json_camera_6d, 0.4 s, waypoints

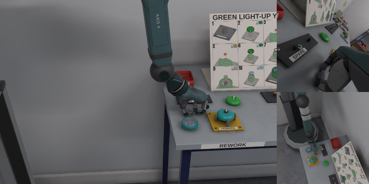R 199 84 1044, 8 84 54, 99 -13 6, 1, tips 17 34 105, 19 56 107, 7 44 64. Camera 627, -2 -85 -53
{"arm": {"position": [0.199, 0.084, 1.044], "rotation": [-0.121, -0.526, 0.842, 0.990, -0.129, 0.062], "gripper": 0.001, "thumb": [0.017, 0.034, 0.105], "index": [0.019, 0.056, 0.107], "middle": [0.007, 0.044, 0.064]}}

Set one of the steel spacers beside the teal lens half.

{"arm": {"position": [0.198, 0.086, 1.045], "rotation": [-0.121, -0.525, 0.842, 0.990, -0.127, 0.063], "gripper": 0.018, "thumb": [0.017, 0.023, 0.107], "index": [0.017, 0.069, 0.107], "middle": [0.007, 0.044, 0.072]}}
